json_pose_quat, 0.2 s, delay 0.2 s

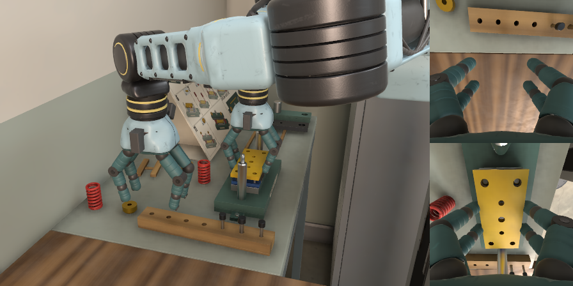R 329 80 887, -1 0 -100, -100 0 1, 51, tips 19 -34 130, 19 34 131, -19 34 131, -19 -34 131. L 434 330 934, 0 0 -100, -100 -1 0, 67, tips 19 42 131, 19 -42 132, -19 -42 131, -19 42 131. Base. Camera 166 850 1273, 28 -87 -40, -95 -30 -1
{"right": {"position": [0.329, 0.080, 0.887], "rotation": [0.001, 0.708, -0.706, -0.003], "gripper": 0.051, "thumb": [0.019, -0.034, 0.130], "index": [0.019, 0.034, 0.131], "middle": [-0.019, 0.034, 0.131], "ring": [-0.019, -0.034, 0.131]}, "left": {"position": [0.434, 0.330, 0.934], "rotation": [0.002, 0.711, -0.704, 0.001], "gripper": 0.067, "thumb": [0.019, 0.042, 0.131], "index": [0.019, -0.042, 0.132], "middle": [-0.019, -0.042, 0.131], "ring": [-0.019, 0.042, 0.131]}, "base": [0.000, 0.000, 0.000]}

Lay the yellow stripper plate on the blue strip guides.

{"right": {"position": [0.329, 0.080, 0.876], "gripper": 0.036, "thumb": [0.019, -0.009, 0.124], "index": [0.019, -0.005, 0.116], "middle": [-0.019, -0.005, 0.116], "ring": [-0.019, 0.005, 0.116]}, "left": {"position": [0.434, 0.330, 0.935], "gripper": 0.068, "thumb": [0.019, 0.042, 0.130], "index": [0.019, -0.043, 0.132]}}
